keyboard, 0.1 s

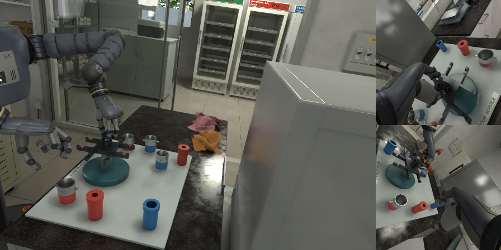R -296 371 536, 34 94 -2, 70 -24 67, 47, tips 15 16 124, 23 77 125, 6 77 125, -10 40 66, -21 40 59. L -234 423 796, 0 100 1, -78 -1 62, 24, tips 14 -28 124, 24 -66 125, 5 -66 124, -10 -43 56, -22 -42 51. Camera 599, 5 40 92, 99 -13 0

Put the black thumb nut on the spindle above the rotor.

L> a1 e8 x15
